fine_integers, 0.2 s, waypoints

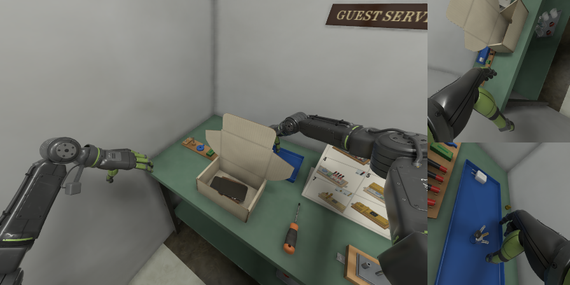R 643 -417 930, 4 -19 -98, 97 26 -1, 57, tips 15 -2 124, 15 96 125, 6 44 74, -10 40 66, -22 39 59. L 532 195 988, 26 3 -96, -17 99 -1, 96, tips 15 21 118, 21 -114 119, 4 -115 120, -12 -115 117, -27 -107 100. Base. Head -12 40. Camera 108 -19 1455, 75 -16 -65, -21 -98 0
64275,-41729,92959,18125,23729,-1969,5708,1509,-242,12429,1479,9566,12514,648,4364,7414,-975,3993,6587,-2170,3938,5941,53230,19515,98756,-2472,28637,133,9600,1506,2076,11816,2148,-11414,11889,428,-11528,12045,-1226,-11532,11658,-2681,-10682,10044,0,0,0,-2070,6980

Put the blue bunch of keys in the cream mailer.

64711,-41705,92415,17865,23649,-1840,5743,1524,-246,12428,1439,9573,12512,649,4346,7334,-977,3986,6585,-2086,3969,5943,53208,19519,98729,-2471,28632,140,9600,1463,2060,11829,2161,-11458,11908,430,-11523,12051,-1229,-11536,11653,-2704,-10947,9834,7,1,2,-2068,6980
